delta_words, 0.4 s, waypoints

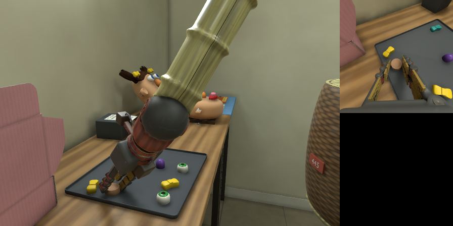R -137 326 550, -47 74 48, 71 -1 70, 37. Camera 360, 0 26 97, 100 0 0

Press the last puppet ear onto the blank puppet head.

R right 1 up 20 away 8 tipaway 0 close 10
